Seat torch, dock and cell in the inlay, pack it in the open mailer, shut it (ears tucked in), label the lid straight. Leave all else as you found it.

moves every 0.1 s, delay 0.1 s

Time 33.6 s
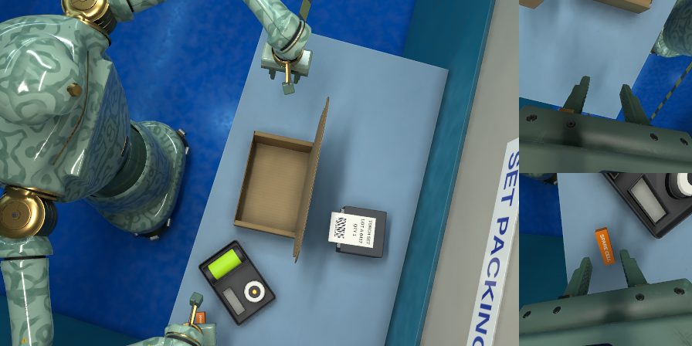C579 R455795205500600501600500509045e383737193 L509769360500600500402500522048e470736417

hold
hold
hold
R500499501
R500499502
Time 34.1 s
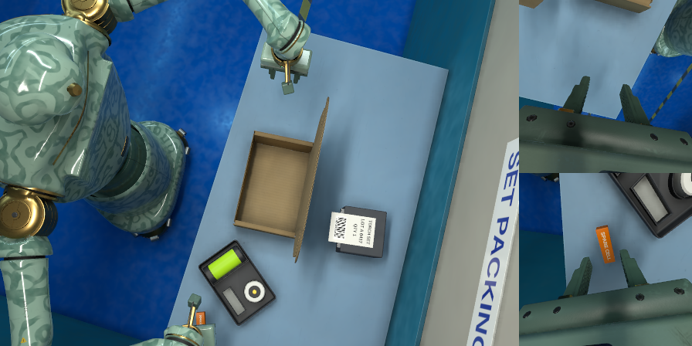C579 R455795205500600501600500508045e383738193 L509769360500600500402500521048e470736417

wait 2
R499499500
hold
R500504500
R500513500
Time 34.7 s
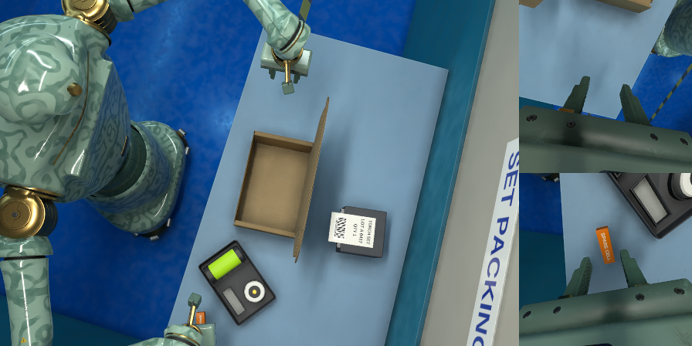C579 R455795206500600500600500508045e383738193 L509769361500600500402500521048e470736417

R500520500499500500500
R500521500
R500520500
R499520500
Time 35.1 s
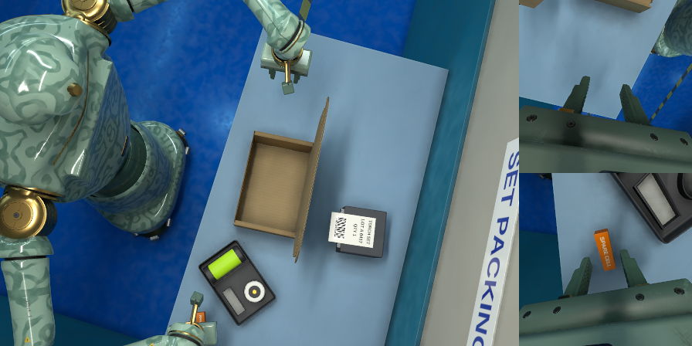C579 R455803206500600500600500508045e384740193 L509769361500600500402500521048e470736417

R499516500500500500474
hold
hold
hold
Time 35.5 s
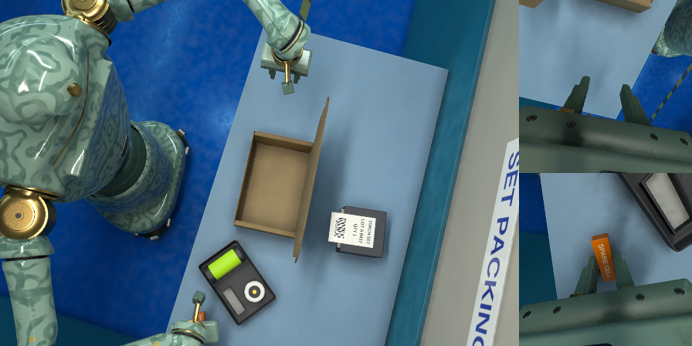C579 R455808206500600500600500508021e385742193 L509769360500600500402500521048e470736417

R500492500
R500479500500500500496
R501470502500499500500
R503468504500497500500
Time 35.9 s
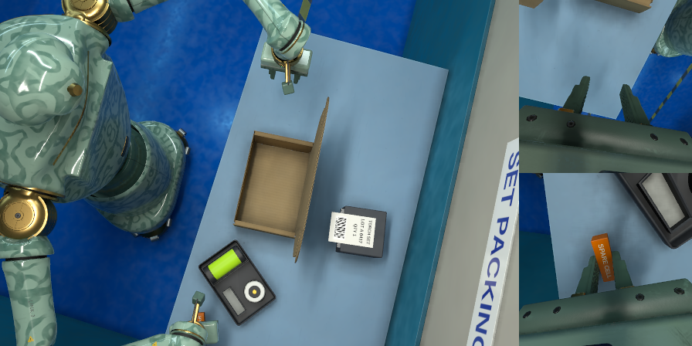C579 R456803206500600500600500508021e384739193 L509769360500600500402500521048e470736417

R510475508500493500500
R519486514500486500500
R526495520500480500500
R530499523500477500500
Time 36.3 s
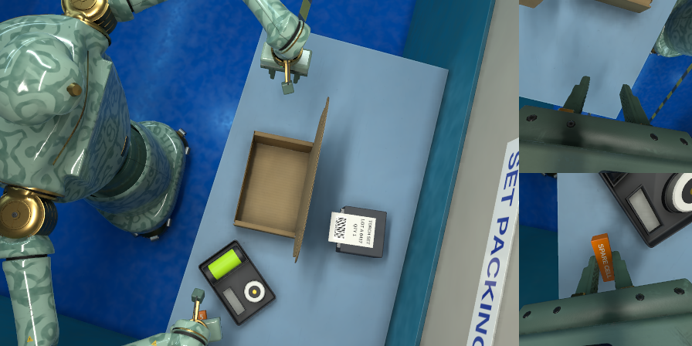C579 R461795210500600500597500523021e392738195 L509769360500600500402500521048e470736417

R532500524500476500500
R532500525500475499500
R524499520500481499500
R511499510500491500500
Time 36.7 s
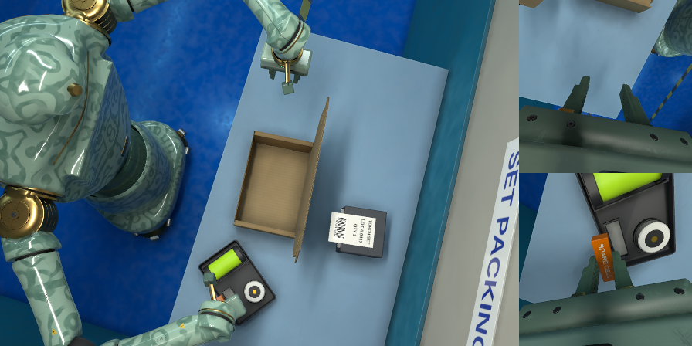C579 R475795220500600500583500556021e406738200 L509769361500600500402500521048e470736417

R502499502
R499499499500500499500
hold
hold
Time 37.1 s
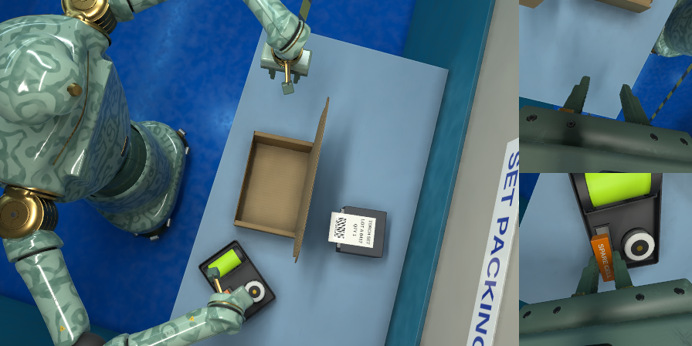C579 R476795221500600500581500559021e406738200 L509769360500600500402500521048e470736417

R500507500497500498500
R500514500495501497500
R500517500494501496500
R500516500494501495500
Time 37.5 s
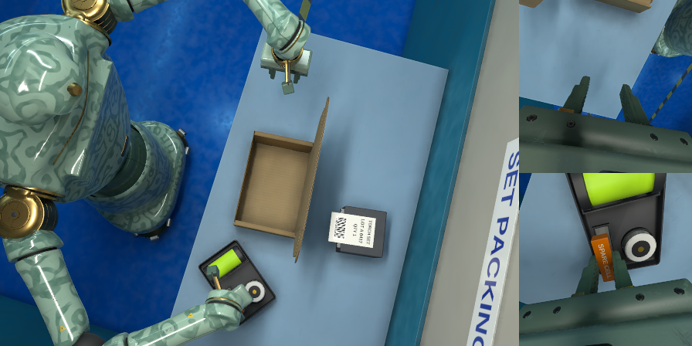C579 R476799221503600495581500558021e406740200 L509769361500600500402500521048e470736417

R499514501
R499510501
R499506502
R498503503
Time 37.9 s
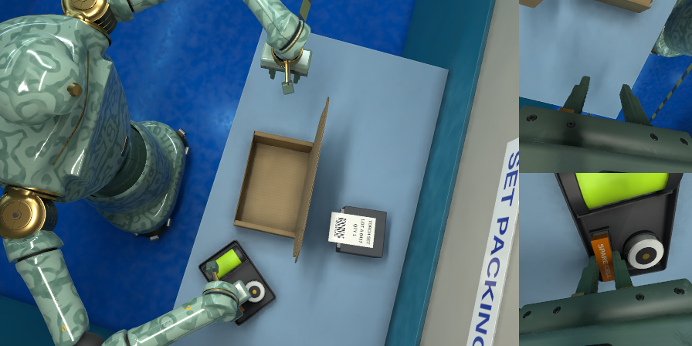C579 R476804221507599491581500558021e405742200 L509769360500600500402500521048e470736417

R498503502504500503500
R499504500508500506500
R501505499507500505500
R500505499
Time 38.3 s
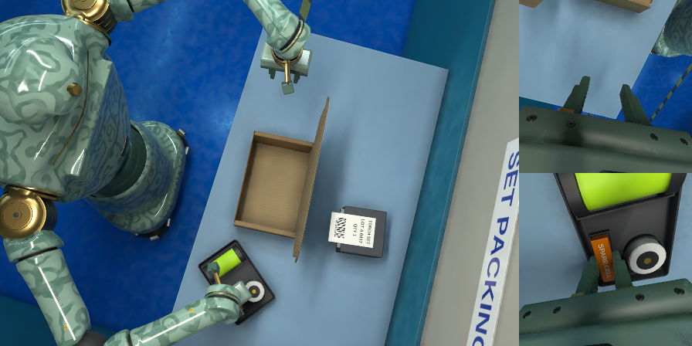C579 R476806222502600497582500558021e406743200 L509769361500600500402500521048e470736417

R499502500501500501500
hold
R500499500
hold
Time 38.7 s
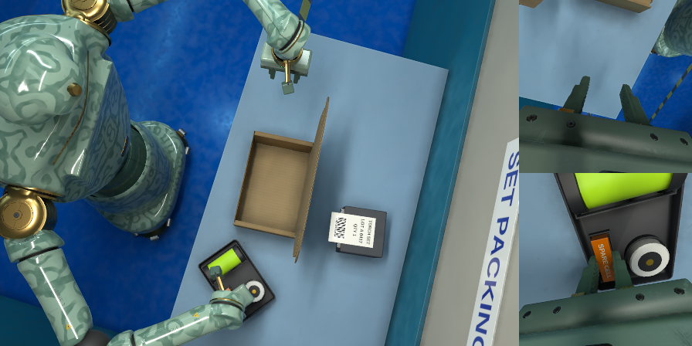C579 R476807222500600500582500558021e407743201 L509769361500600500402500521048e470736417

R500499500500500500510
R499499500500500500504
R499500500
hold
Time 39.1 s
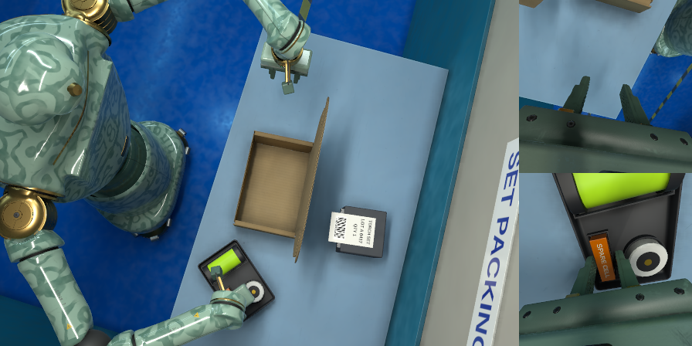C579 R476807222500600500582500558025e407743201 L509769361500600500402500521048e470736417

R500496501
R500480501
R498465501
R494466503
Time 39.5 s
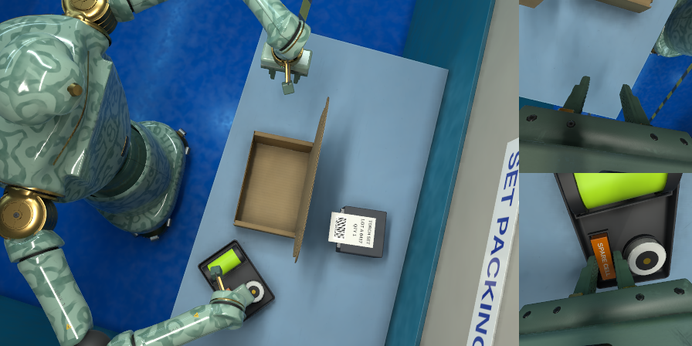C579 R476802222500600500582500558025e407740200 L509769360500600500402500521048e470736417

R488477505
R483490508
R479499510500499500493
R477504511
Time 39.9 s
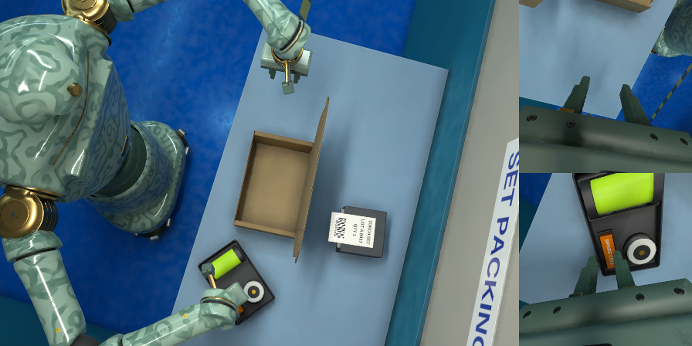C579 R471794225500600500581500558023e402737198 L509769361500600500402500521048e470736417

R478504511
R486502507
R494500503
hold
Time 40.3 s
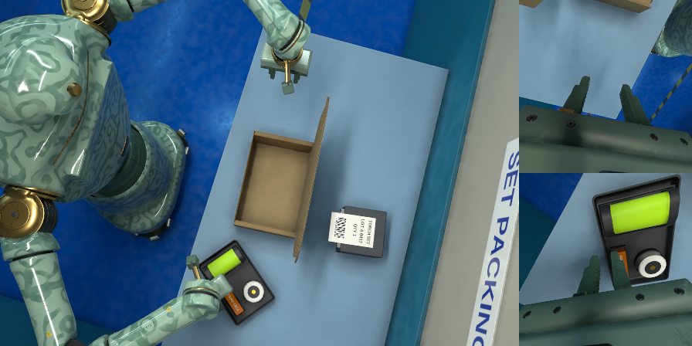C579 R464795228500600499581500559018e398738196 L509769361500600500402500521048e470736417

hold
R499509500
R498518501501501500500
R498522501
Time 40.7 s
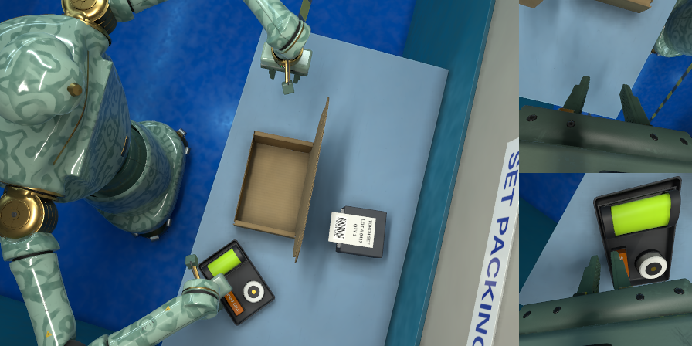C579 R464798228500600500581500558018e398740197 L509769361500600500402500521048e470736417

R499522500500501500500
R499522500
R499519501
R500511500
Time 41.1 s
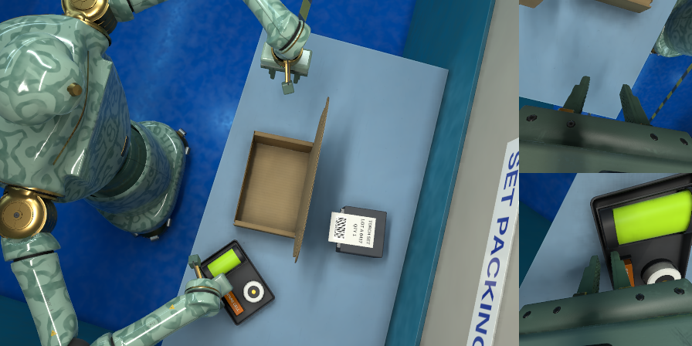C579 R463808228500600500582500557018e398743197 L509769361500600500402500521048e470736417

R500504500
hold
R499499500500500500482
hold
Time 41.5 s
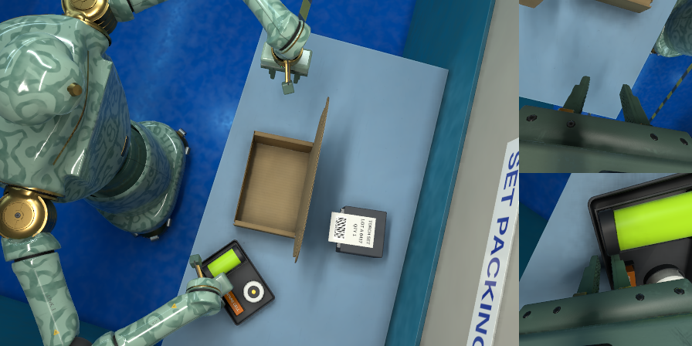C579 R463810228500600500582500557017e398744197 L509769361500600500402500521048e470736417

hold
hold
R499497500
R500484500
R500469501
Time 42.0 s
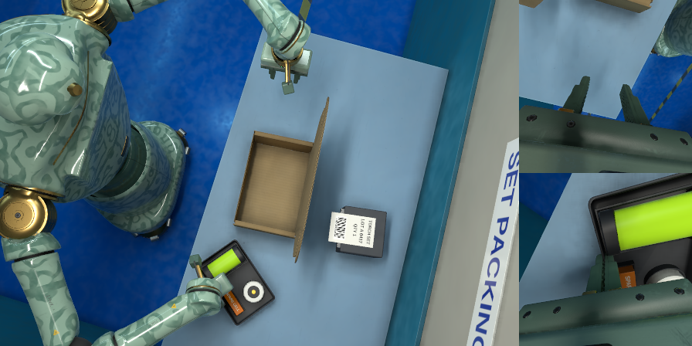C579 R463809228499600500582501557002e398743197 L509769360500600500402500521048e470736417

R498460503500502499500
R495457506500504499500
R494459513501507500500
R495464522501510500500
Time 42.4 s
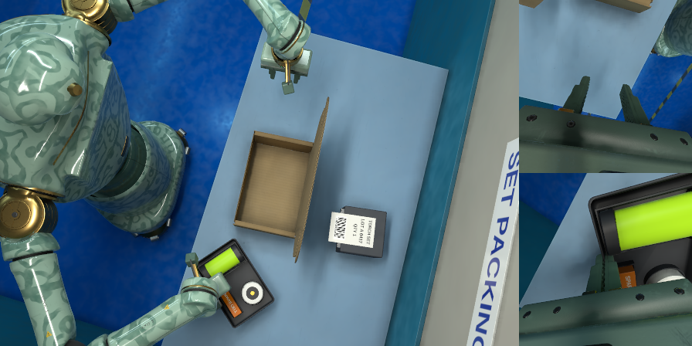C579 R462793230500600500584500554002e398737196 L509769360500600500402500521048e470736417

R500475535500512500500
R506484546500513500500
R509490552500514500500
R510492552501514499500
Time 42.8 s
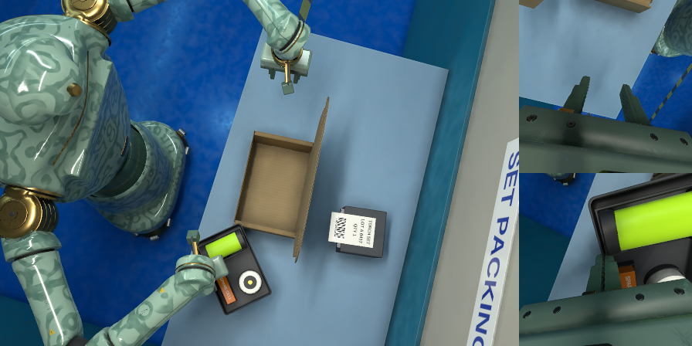C579 R463783246499600499593501538002e409735201 L509769361500600500402500521048e470736417

R509493552501513499500
R510493552501513499500
R512493552501513499500
R514495550501513499500
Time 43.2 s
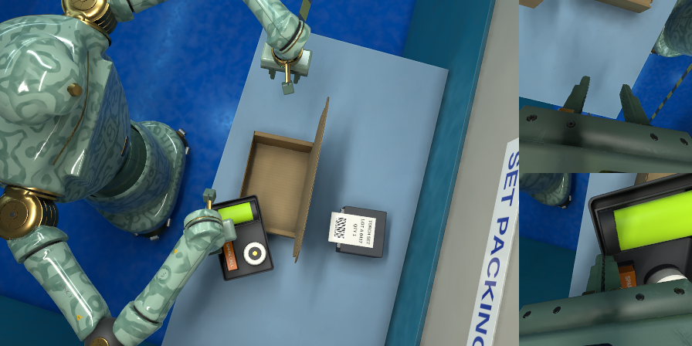C579 R468781268499600500598501518002e425735213 L509769360500600500402500521048e470736417

R519500547500513499500
R524504545500513499500
R528506544500514498500e528510542
R530508543501514498500
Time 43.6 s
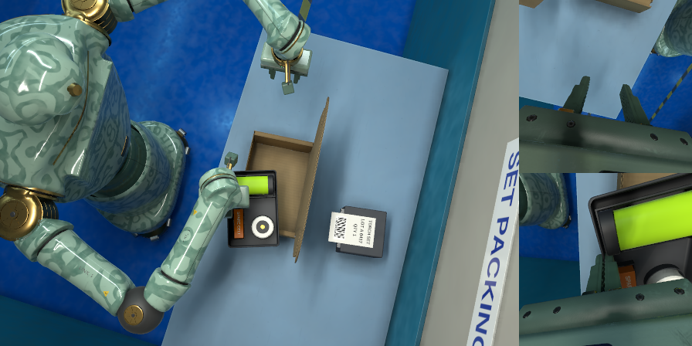C579 R476782288498600500600502499002e439737230 L509769361500600500402500521048e470736417

R530508542501513498500
R529507539500512498500
R518504525500508498500
hold
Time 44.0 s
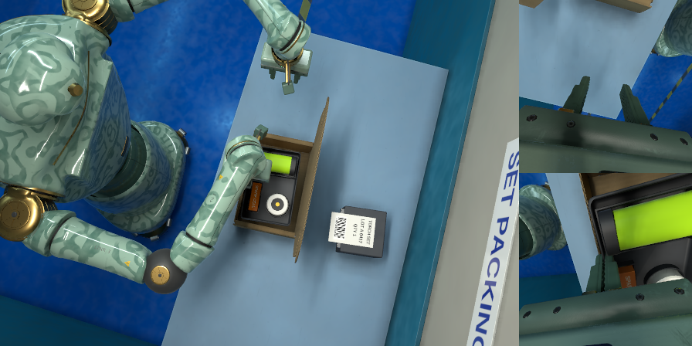C579 R488785305499600500598501480002e446739247 L509769361500600500402500521048e470736417

R501499499500500499500
R500499498
hold
R500501499
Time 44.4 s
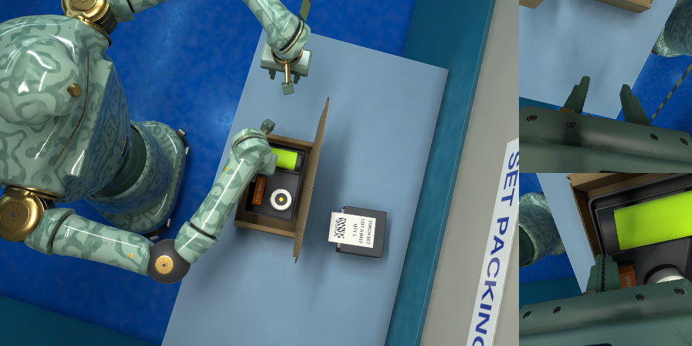C579 R489786306499600500598501479002e446739247 L509769360500600500402500521048e470736417

R502511498
R503522498
R502531500
R501534500
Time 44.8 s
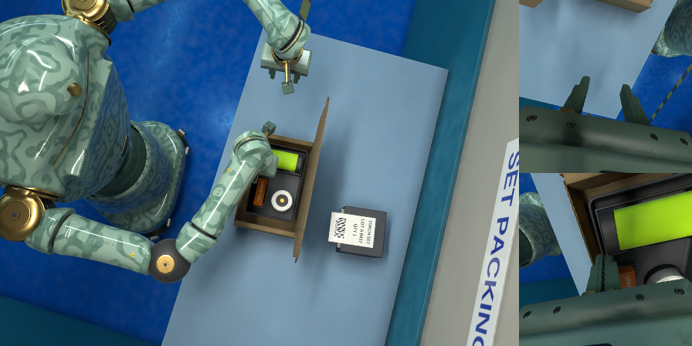C579 R490792305499600500598501479002e446744248 L509769361500600500402500521048e470736417

R500532500
R499527500e496521501
R499520500
R499514500
